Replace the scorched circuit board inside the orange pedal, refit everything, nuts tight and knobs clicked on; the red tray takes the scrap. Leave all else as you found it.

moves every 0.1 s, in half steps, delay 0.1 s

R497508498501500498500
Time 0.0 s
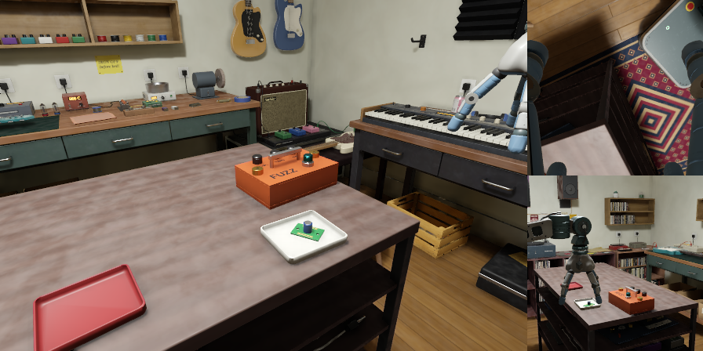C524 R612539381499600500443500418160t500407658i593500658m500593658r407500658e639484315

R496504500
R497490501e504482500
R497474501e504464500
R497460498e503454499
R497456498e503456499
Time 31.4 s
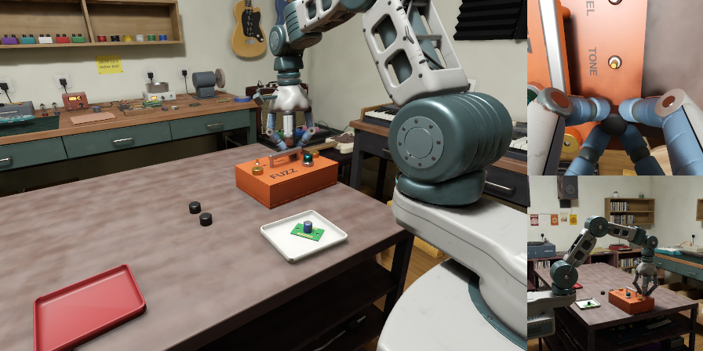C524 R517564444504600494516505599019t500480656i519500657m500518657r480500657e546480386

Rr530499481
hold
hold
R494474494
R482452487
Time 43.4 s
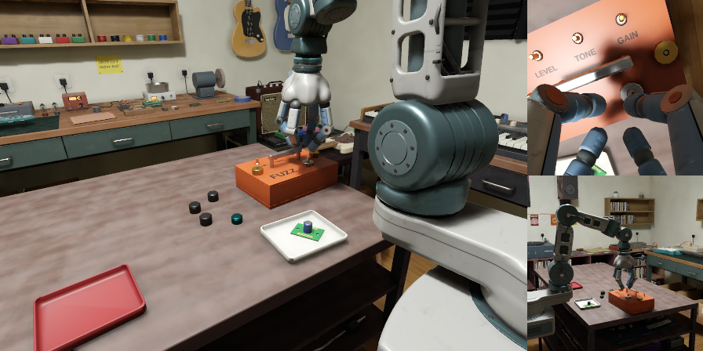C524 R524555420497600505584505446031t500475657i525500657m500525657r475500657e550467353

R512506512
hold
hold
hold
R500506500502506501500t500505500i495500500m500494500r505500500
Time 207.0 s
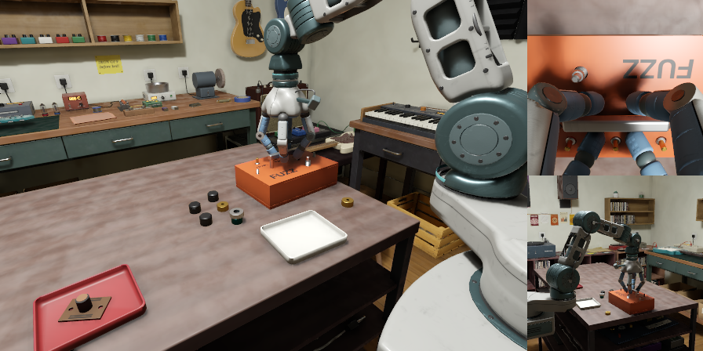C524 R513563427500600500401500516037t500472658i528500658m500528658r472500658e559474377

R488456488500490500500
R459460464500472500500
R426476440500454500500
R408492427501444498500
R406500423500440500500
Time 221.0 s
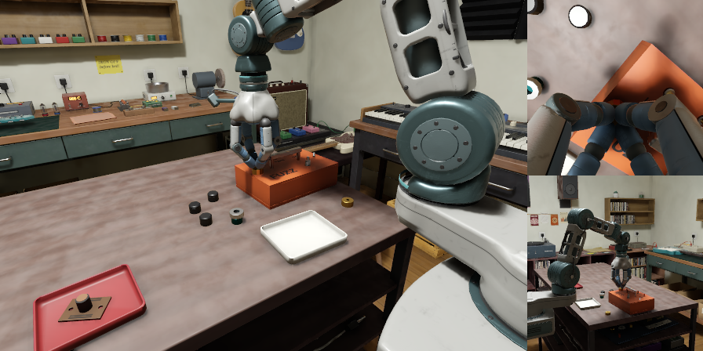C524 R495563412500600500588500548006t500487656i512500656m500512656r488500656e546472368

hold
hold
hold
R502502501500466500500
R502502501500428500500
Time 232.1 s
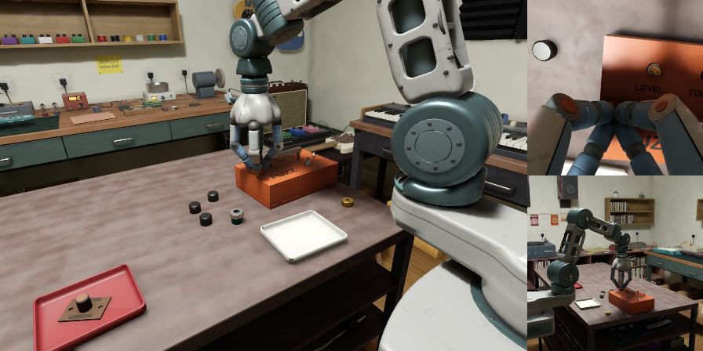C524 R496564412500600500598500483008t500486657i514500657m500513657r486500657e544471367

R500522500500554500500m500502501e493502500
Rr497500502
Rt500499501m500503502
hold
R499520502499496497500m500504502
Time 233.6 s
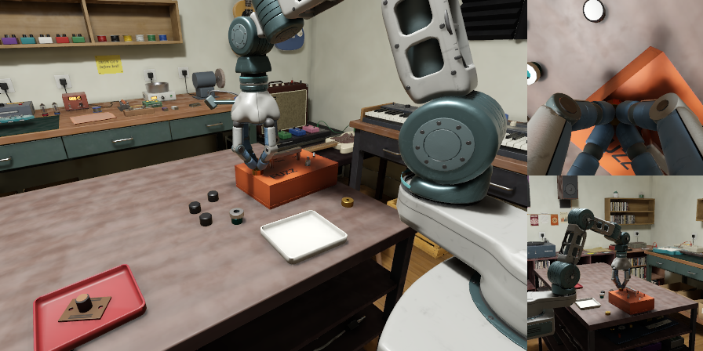C524 R495563412500600500577500564009t500486657i514500657m500515658r485500658e546472368

R502502501500382500500e513506513
R500502500500380500500
R500502500500380500500
R500502500500382500500
R500504500500382500500
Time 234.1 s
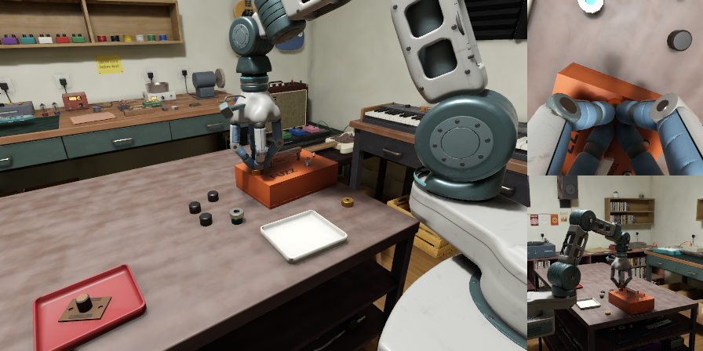C524 R495563412500600500469500595009t500486657i514500657m500514658r485500658e549473371

R500504500500382500500
R500502500500382500500
R500502500500380500500
R502502501500380500500
R500502500500382500500
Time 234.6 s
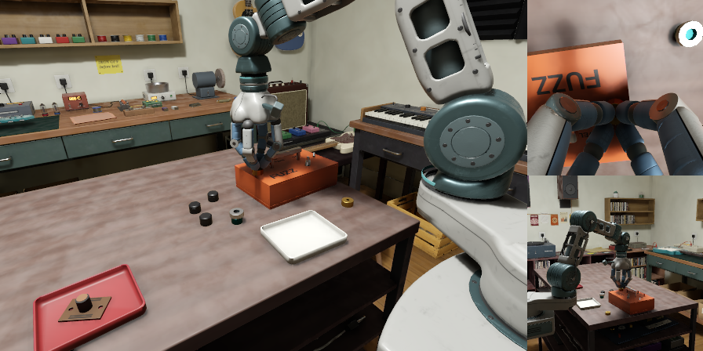C524 R495563412500600500402500519009t500486657i514500657m500514658r485500658e550474372

R500502500500382500500
R500504500500380500500
R500502500500380500500
R500502500500382500500
R500502500500382500500
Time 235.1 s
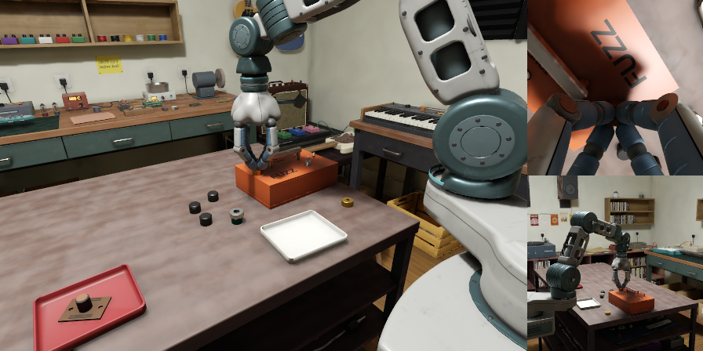C524 R495563412500600500437500422009t500486657i514500657m500514658r485500658e552475373

R500502500500382500500
R500502500500380500500e507508504
R500504500500386500500
R501516498499406502500
R500526500499440502500
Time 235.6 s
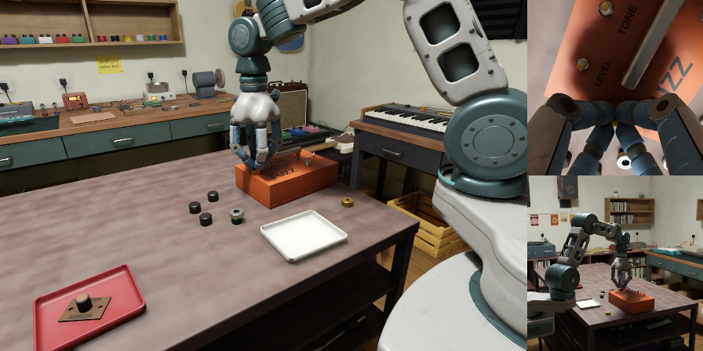C524 R496563412500600500537500407009t500486657i514500657m500514658r485500658e552477374

R500522500500512500500
R502522501501582498500
R500522500501618498500t500500501i500500501
R500522500498626499500
R499522502498628499500t500499501
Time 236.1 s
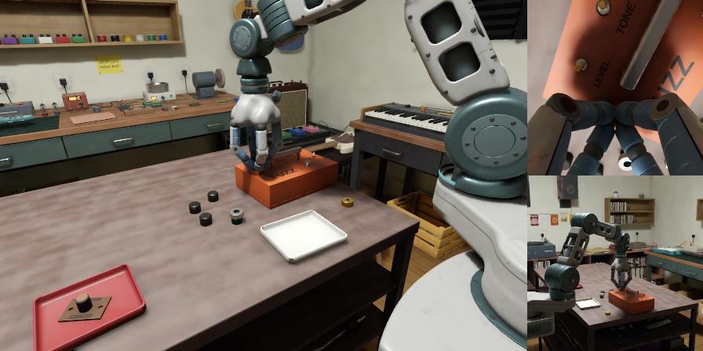C524 R495564412499600500526501403008t500486657i514500657m500514657r486500657e552476374

R500522500498628499500m500501501
R500522500499626497500i502500501e495502501
R500522500498626499500t500497501
R499522502498628499500i502500501m500501501
R499522502498630499500r498500501
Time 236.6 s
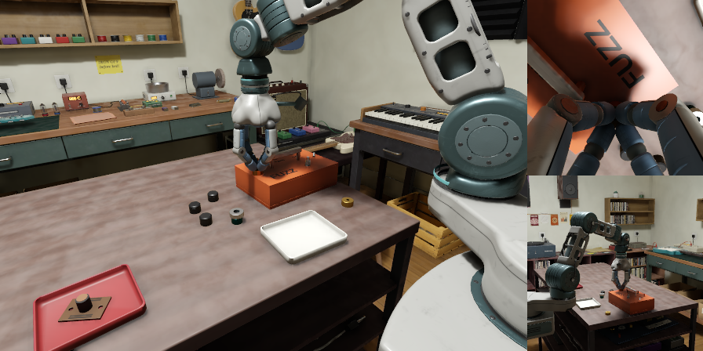C524 R496564412499600500418500442007t500487657i513500657m500514657r487500657e552475373

R500522500498628499500
R500522500498628499500t500497502i502500502
R499522502498628499500
R500522500498628499500m500503502
R499522502498628499500i503500502
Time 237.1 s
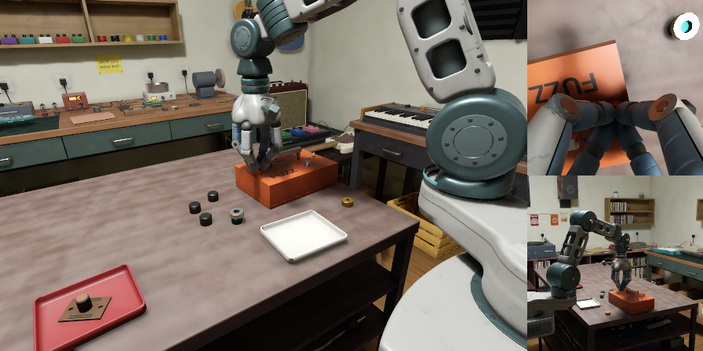C524 R496564412499600500413499549007t500487657i513500657m500513657r486500657e550474372

R499524502498628499500
R499524502499628497500r498500502e491502499
R499522502499628497500
R500522500498628499500t500496502i504500502
R498524499498628499500m500503501r497500501
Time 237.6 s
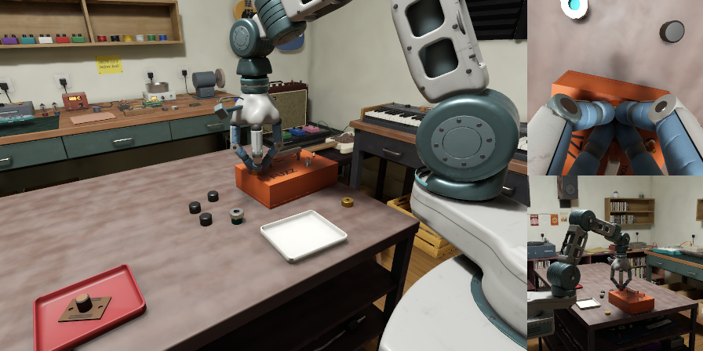C524 R496564412500600500506500600008t500486658i514500658m500513658r487500658e548473371

R498524499498628499500
R499522502498628499500m500502500
R500522500499628497500
R500522500499628497500i504500502r497500502
R500522500499628497500i505500502m500500501r496500502
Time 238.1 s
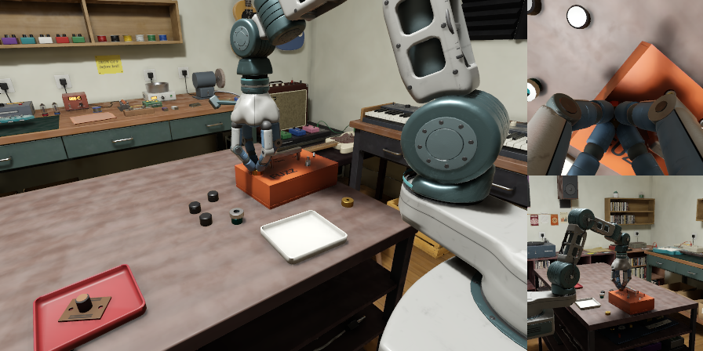C524 R495564412499600500592501538012t500485658i513500657m500516658r487500657e546472369

R500522500498620499500m500499500e489500496
R500522500498590499500t500501499e494502499
R500522500501556498500t500502499i506500503
R500522500501540498500t500502499m500499500
R500522500498536499500t500502499r496500503
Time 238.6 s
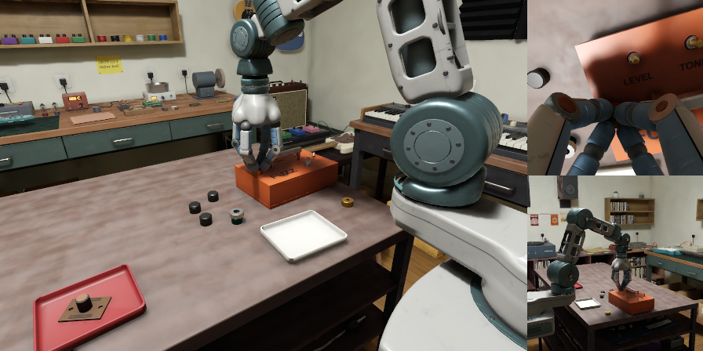C524 R496564412499600500589501455013t500483659i513500657m500516658r487500657e544471367

R499522502498534499500t500503498i506500503m500498499e471500483
R497522501498534499500r496500503e449500465
R496522500501536498500t500503499i507500503r496500503e440502455
R497522501501532498500e445506460
R500522500501520498500e463508476
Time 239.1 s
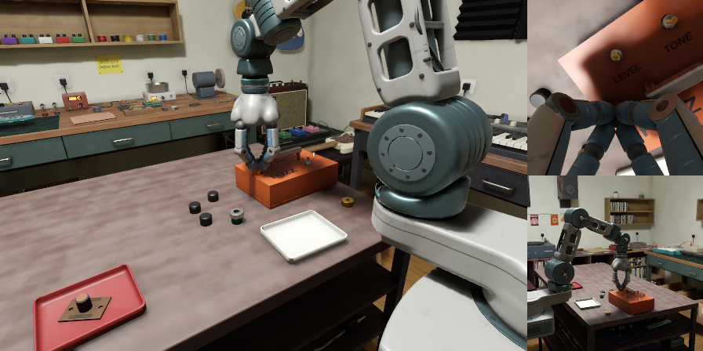C524 R495564412499600500573501431009t500486657i514500657m500515657r487500657e537471360

Rm500499500
Rr495500503
Rt500499501i505500503r494500503
hold
R500514500498486499500
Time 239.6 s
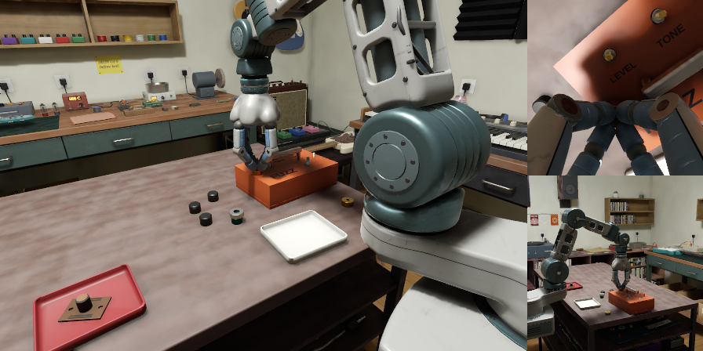C524 R495564412499600500567501426008t500487657i515500657m500514657r487500657e533472357

R500502500498460499500m500500501
R500498500500428500500
R501498498500398500500t500499500i502500501
R501500498500382500500i497500499r499500500
R500502500500378500500i496500498r503500498
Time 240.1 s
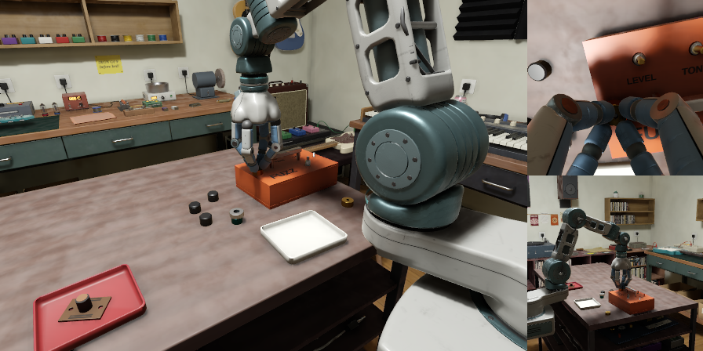C524 R495563412500600500597500476009t500486658i519500660m500514658r482500660e534471358

R500512500500394500500i496500498r504500498
R500524500500420500500m500500499r503500498
R500526500500482500500r502500499
R500524500499558502500i499500499
R500524500497608501500m500501501r502500499
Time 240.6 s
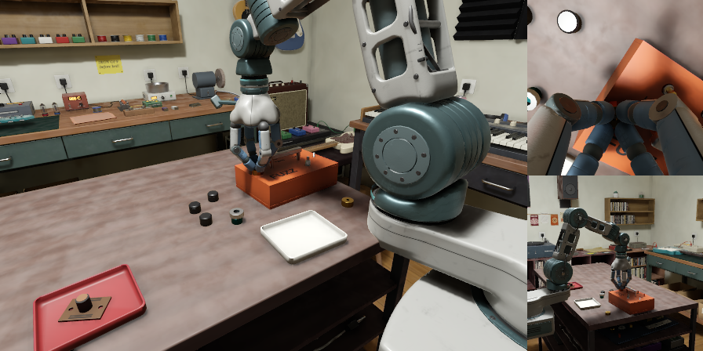C524 R495564412500600501594500533008t500486657i515500658m500513656r485500658e536471360

R500524500498624499500
R500524500498626499500m500502501r502500500
R500524500498628499500
R500524500498598499500m500503502r500500501
R499524502498550499500i501500501
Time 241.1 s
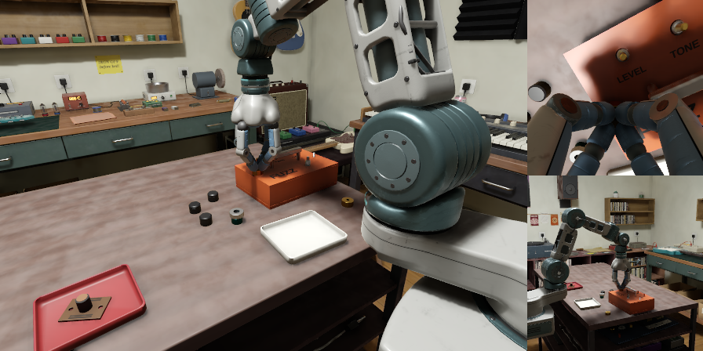C524 R495564412499600501575501434008t500487657i514500657m500513657r487500657e533471357

Rt500498501r499500501
hold
Ri501500501
R500518500499502497500t500490501i509500501m500511502r491500501
R504494500499498497500t500481501i518500501m500520502r482500501
R513470498498486499500t500479501i521500501m500523502r479500501
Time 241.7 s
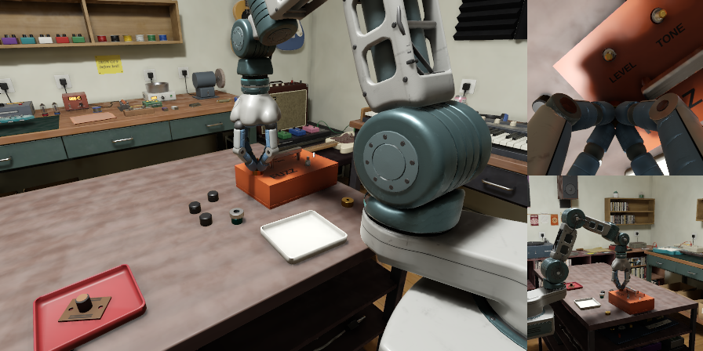C524 R496564412499600500567501426009t500486657i514500656m500513656r486500657e532472356

R537450492500452500500t500491500i517500501m500511500r488500500
R562454486500420500500t500501500m500500499r498500500
R572474484500404500500t500505500i503500501m500496499r503500500
R573492483500400500500i496500500m500496499
R574502481500398500500i494500500
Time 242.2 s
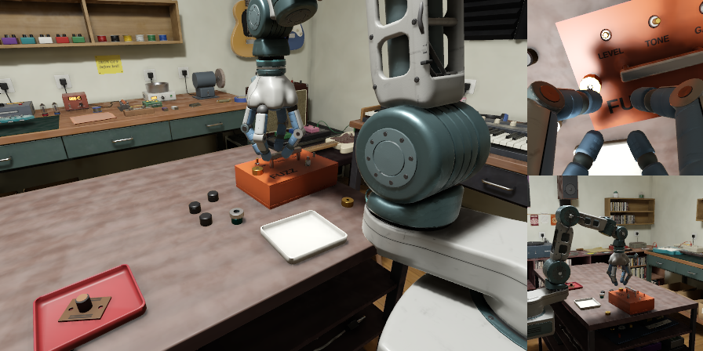C524 R506555409500600500595500467041t500470658i534500657m500530658r470500658e542468350

R574504481498398499500
R573502483498396499500m500499500
R573502483498396499500e559500479
R573502483500398500500e562502478
R573504483500398500500
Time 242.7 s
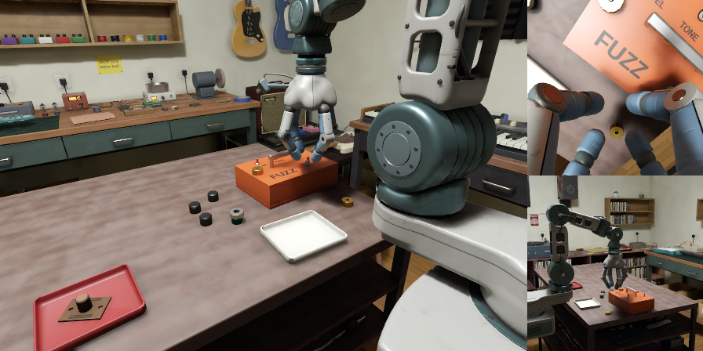C524 R525555404500600500583500557037t500472658i528500657m500528657r472500658e556466343

R570508481498398499500
R566516483498398499500
R557534487500398500500
R544552489500404500500
R525558494498424499500
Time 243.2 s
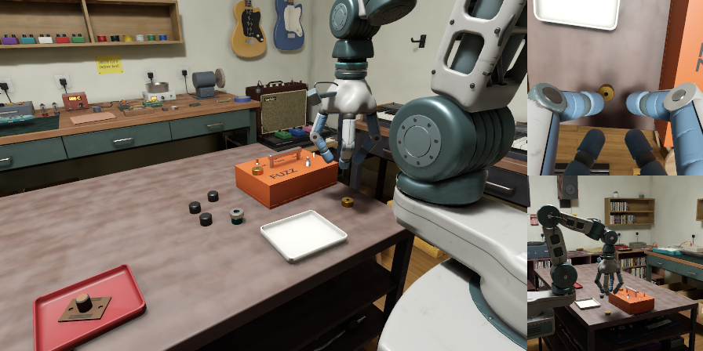C524 R543558400499600500505500600037t500472658i528500657m500528657r472500658e570468338

R509552496498450499500
R501532498500476500500
R500512500
hold
hold
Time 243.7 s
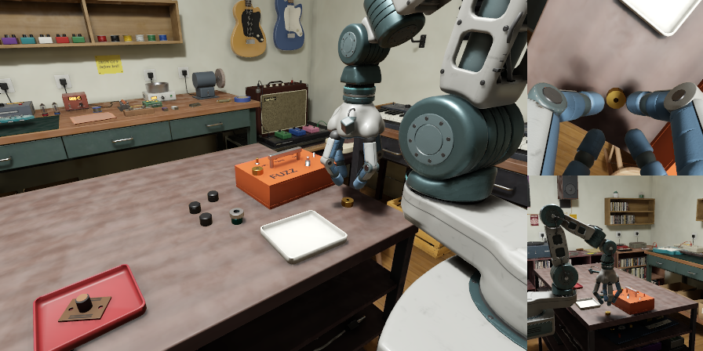C524 R546568399500600500465500594037t500472658i528500657m500528657r472500658e573467342

hold
hold
R500522500
R499542502e496496530
R498550503e516496551
R501548503e526496557
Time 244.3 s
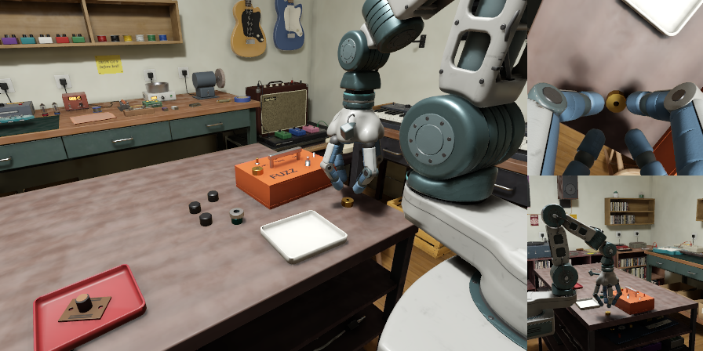C524 R546572399500600500465500594037t500472658i528500657m500528657r472500658e572467345

R503544499e520498549
R499538497e508500537
R499524497e504502521
hold
hold
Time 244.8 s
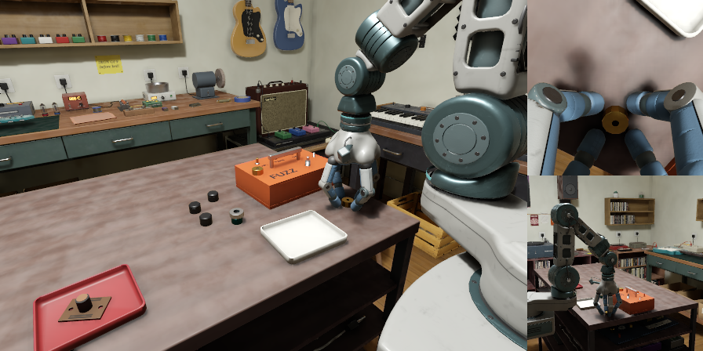C524 R546582399500600500465500594037t500472658i528500657m500528657r472500658e575466357

hold
Rt500505500i495500500m500496500r505500500
hold
Rt500506500i495500500m500496500r505500500
Rt500505500i495500500m500496500r505500500
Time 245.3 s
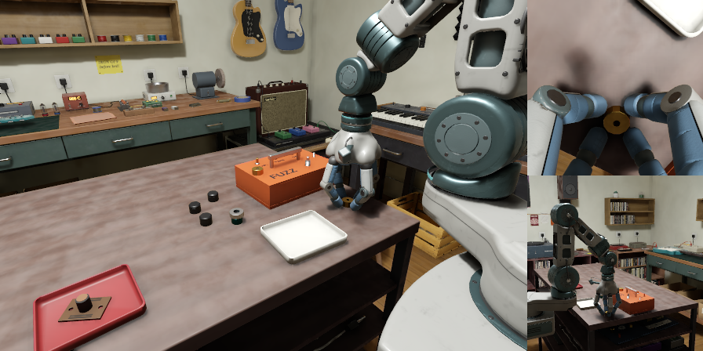C524 R546582399500600500466500594029t500476658i524500657m500525657r476500657e576466357

Rt500505500i495500500m500496500r505500500
Rt500506500i495500500m500495500r505500500
Rt500501499i499500499m500499499r501500499
Rt500504498i494500497m500495497r506500497
Rt500506496i489500495m500490495r510500495
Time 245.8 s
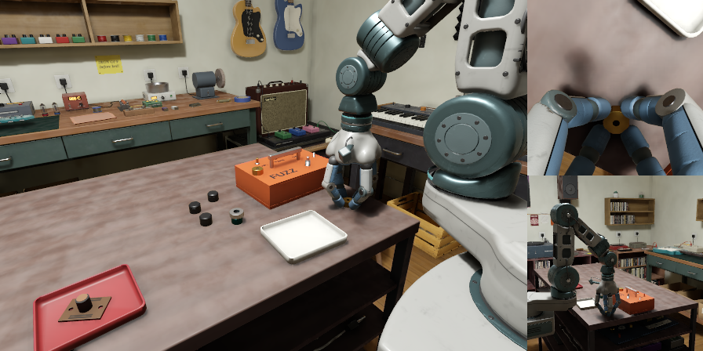C524 R546582399500600500466500594022t500480658i521500658m500522658r479500658e576466357

Rt500508496i487500494m500488494r512500494
hold
Rm500489495
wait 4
R499502502
hold
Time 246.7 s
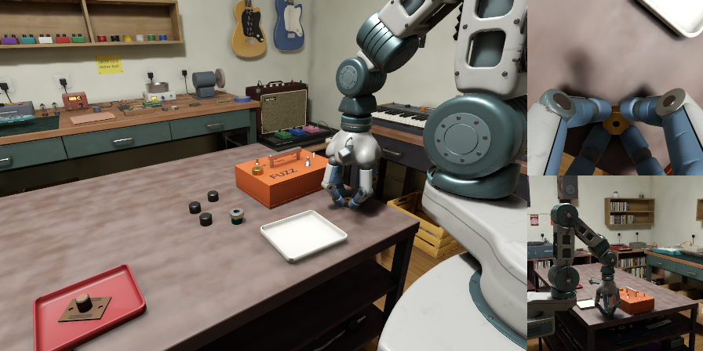C524 R546582399499600500465500594020t500482657i520500657m500521657r480500657e576466357

hold
hold
R502476501501480498500e525500489
R501446503501458498500e550500478
R499420506500432500500e559500475
R495410513499414502500
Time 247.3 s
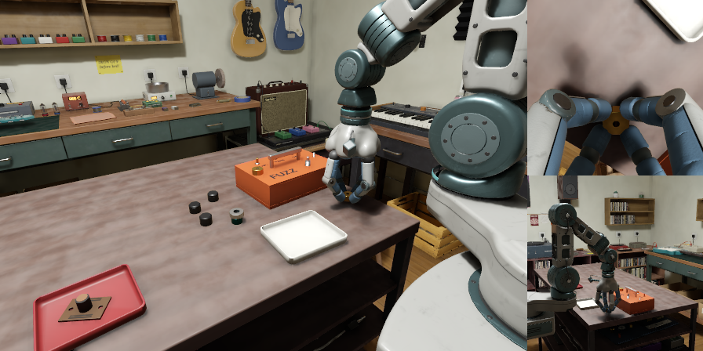C524 R546576399500600500452500588020t500482657i520500657m500521657r480500657e581466355

R490420524500402500500
R489438535498400499500
R484458546498398499500
R480472553500398500500
R480484558500398500500
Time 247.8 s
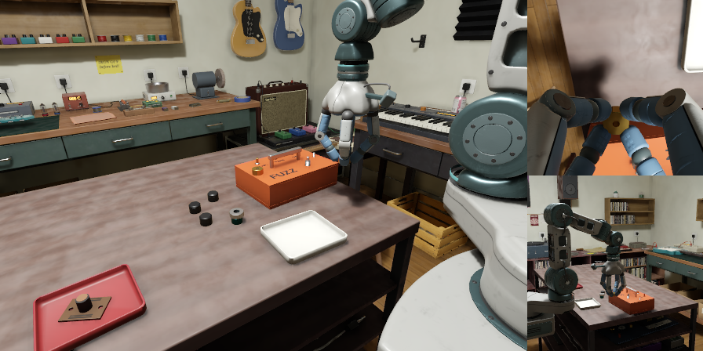C524 R544558407500600500402500522020t500482657i520500657m500521657r480500657e586466355

R478492561500398500500
R476500565502398501500
R476502565502398501500
R476502565502398501500
R476504565502400501500
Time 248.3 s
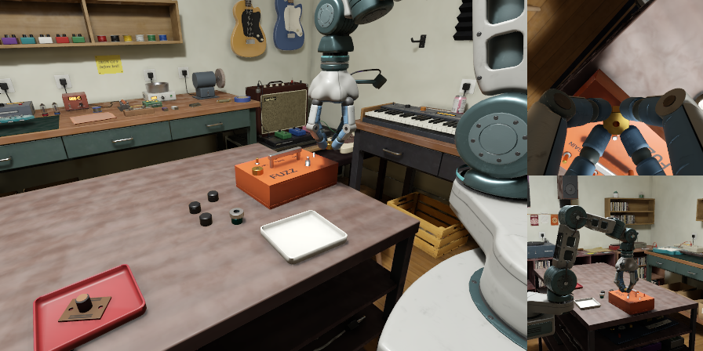C524 R538555423500600499424499435020t500482657i520500657m500521657r480500657e579469368

R477514566502400501500
R478524561502406501500
R485538540502436501500
R493544519502468501500
R500530504
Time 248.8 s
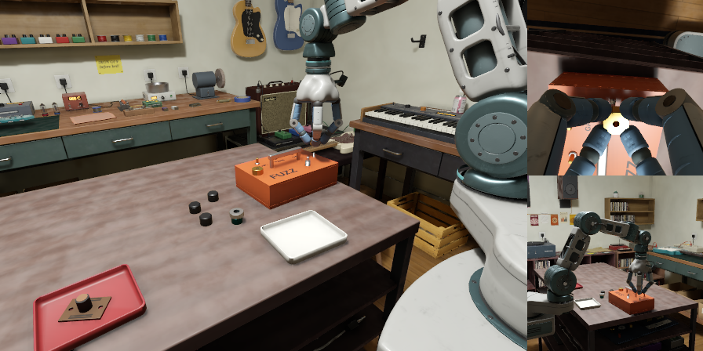C524 R532559438500600499494499400020t500482657i520500657m500521657r480500657e571475381

hold
hold
hold
hold
R498502499
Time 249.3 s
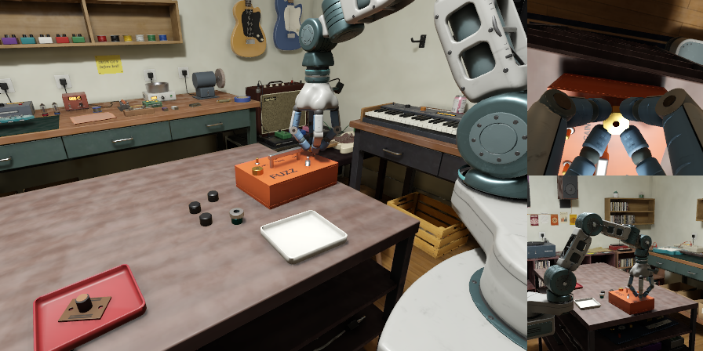C524 R532563439500600500499500400020t500482657i520500657m500521657r480500657e571476382

R498504499
R498506499
R499508497
R499510497
R500510500
R499510502
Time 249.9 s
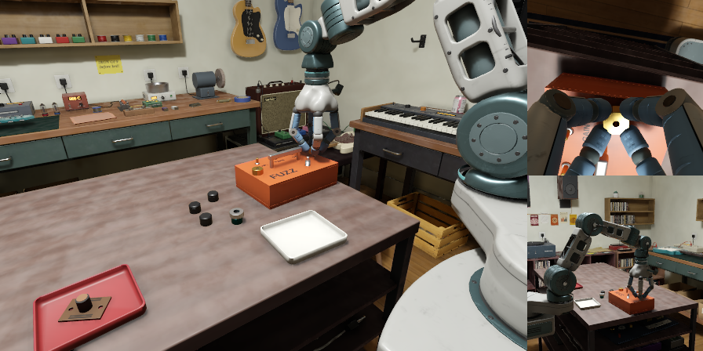C524 R532564438500600500498500400020t500482657i520500657m500521657r481500657e570476382

R500512500
R500510500
R500508500
hold
hold
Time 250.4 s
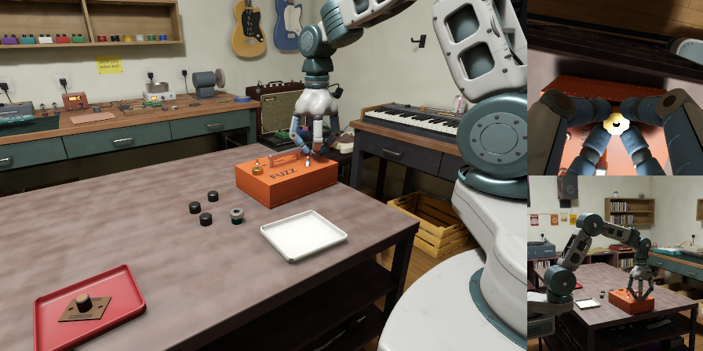C524 R532566438500600500498500400020t500482657i520500657m500521657r481500657e570476383

Rt500503499i494500497m500494498r506500498
Rt500499500i501500500m500500501r499500500
R499502502t500498500i502500500m500502500r498500500
Rt500497500i503500500m500503500r496500500
Rt500497500m500503499
Rt500498500r499500500
Rt500498500i501500500
Rt500498500i501500500m500499500r499500500
